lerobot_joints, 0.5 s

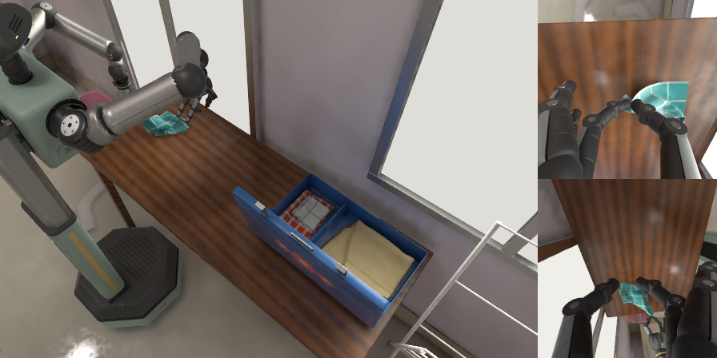R joints 118 37 -120 102 -70 21 -23, 540 -207 343, -1 6 -100, -100 7 1, 23, tips 0 -21 145, 23 99 132, 0 19 146, -23 102 130. L joints 88 43 -118 108 -61 -11 -33, 458 222 122, 2 -1 -100, 99 -11 2, 0, tips 0 15 144, 23 -78 145, 0 -2 146, -23 -77 145. Torso joints 856. Base. Camera -194 -1177 1452, 45 39 -80, 65 -76 0
{"right_j1.pos": 118.0, "right_j2.pos": 37.2, "right_j3.pos": -119.7, "right_j4.pos": 102.0, "right_j5.pos": -70.5, "right_j6.pos": 20.8, "right_j7.pos": -23.1, "right_grip.pos": 18, "right_thumb_x.pos": 0.0, "right_thumb_y.pos": -21.2, "right_thumb_z.pos": 144.8, "right_index_x.pos": 23.0, "right_index_y.pos": 99.2, "right_index_z.pos": 132.2, "right_middle_x.pos": 0.0, "right_middle_y.pos": 19.5, "right_middle_z.pos": 146.0, "right_ring_x.pos": -23.0, "right_ring_y.pos": 101.5, "right_ring_z.pos": 129.9, "left_j1.pos": 88.1, "left_j2.pos": 42.6, "left_j3.pos": -118.1, "left_j4.pos": 108.3, "left_j5.pos": -61.2, "left_j6.pos": -11.1, "left_j7.pos": -33.0, "left_grip.pos": 0, "left_thumb_x.pos": 0.0, "left_thumb_y.pos": 14.5, "left_thumb_z.pos": 144.1, "left_index_x.pos": 23.0, "left_index_y.pos": -77.9, "left_index_z.pos": 145.3, "left_middle_x.pos": 0.0, "left_middle_y.pos": -2.2, "left_middle_z.pos": 145.9, "left_ring_x.pos": -23.0, "left_ring_y.pos": -77.2, "left_ring_z.pos": 145.1, "t1.pos": 856.1, "forward.pos": 0.0, "left.pos": 0.0, "turn_left.pos": 0.0}

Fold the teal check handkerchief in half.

{"right_j1.pos": 109.2, "right_j2.pos": 31.4, "right_j3.pos": -116.8, "right_j4.pos": 101.9, "right_j5.pos": -67.6, "right_j6.pos": 13.3, "right_j7.pos": -1.9, "right_grip.pos": 19, "right_thumb_x.pos": 0.0, "right_thumb_y.pos": -22.3, "right_thumb_z.pos": 144.8, "right_index_x.pos": 23.0, "right_index_y.pos": 100.2, "right_index_z.pos": 131.0, "right_middle_x.pos": 0.0, "right_middle_y.pos": 20.4, "right_middle_z.pos": 147.0, "right_ring_x.pos": -23.0, "right_ring_y.pos": 102.9, "right_ring_z.pos": 128.8, "left_j1.pos": 89.3, "left_j2.pos": 44.1, "left_j3.pos": -117.6, "left_j4.pos": 109.1, "left_j5.pos": -61.9, "left_j6.pos": -9.6, "left_j7.pos": -33.6, "left_grip.pos": 0, "left_thumb_x.pos": 0.0, "left_thumb_y.pos": 2.8, "left_thumb_z.pos": 139.4, "left_index_x.pos": 23.0, "left_index_y.pos": -78.3, "left_index_z.pos": 144.9, "left_middle_x.pos": 0.0, "left_middle_y.pos": 15.4, "left_middle_z.pos": 135.6, "left_ring_x.pos": -23.0, "left_ring_y.pos": -77.7, "left_ring_z.pos": 145.0, "t1.pos": 856.1, "forward.pos": 0.1, "left.pos": 0.1, "turn_left.pos": 0.0}
